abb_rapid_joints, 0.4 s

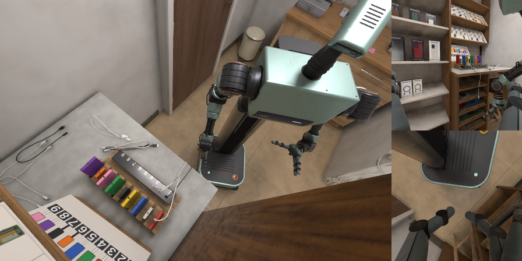R joints -32 1 76 6 -52 -14, 86 -228 574, -15 7 -99, 97 18 -13, 58, tips 0 -12 145, 12 103 129, -12 23 147. L joints -54 22 95 147 -76 -60, 165 170 932, 56 -80 20, -81 -58 -5, 126, tips 0 96 132, 12 -103 128, -12 -103 128. Torso joints 792. Base. Camera 549 -370 1848, -44 4 -90, -15 98 12
T_ROB_R: MoveAbsJ [-32.1,0.9,75.7,6.2,-52.3,-13.7], vmax, fine, tool0;
T_ROB_R: g_MoveTo 58.4;
T_ROB_R: Set_thumb [0.0,-12.3,144.9];
T_ROB_R: Set_index [11.5,103.3,128.6];
T_ROB_R: Set_middle [-11.5,23.1,146.7];
T_ROB_L: MoveAbsJ [-53.9,22.0,95.3,146.8,-75.9,-60.4], vmax, fine, tool0;
T_ROB_L: g_MoveTo 126.1;
T_ROB_L: Set_thumb [0.0,96.1,132.4];
T_ROB_L: Set_index [11.5,-103.3,128.0];
T_ROB_L: Set_middle [-11.5,-103.3,128.0];
Set_torso [792.2];
Set_base [0.0,0.0,0.0];

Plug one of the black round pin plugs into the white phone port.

T_ROB_R: MoveAbsJ [-36.2,0.6,82.1,-0.8,-45.0,-38.8], vmax, fine, tool0;
T_ROB_R: g_MoveTo 58.8;
T_ROB_R: Set_index [11.5,103.0,128.9];
T_ROB_L: Set_thumb [0.0,96.0,132.5];
T_ROB_L: Set_index [11.5,-103.4,127.9];
T_ROB_L: Set_middle [-11.5,-103.4,127.9];
Set_base [0.1,-0.1,0.0];
